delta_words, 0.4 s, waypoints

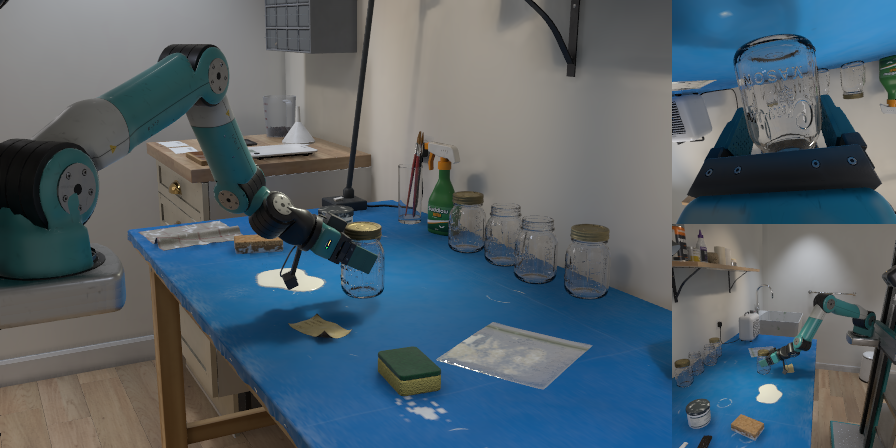R 40 423 1419, 83 49 28, -32 0 95, 78. Camera 512, 0 25 97, 100 1 0

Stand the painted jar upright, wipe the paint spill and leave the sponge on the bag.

R down 10 tipaway 0 close 10
